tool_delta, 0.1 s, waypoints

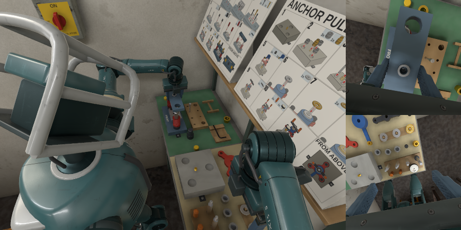R 152 482 198, 0 100 0, 16 0 -99, 110. L -12 620 786, -5 97 25, 98 0 20, 56. Base. Camera 1605, -2 69 72, 100 3 0

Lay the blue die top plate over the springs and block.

R500500500500500500500 L494492495501499499488 B500500500
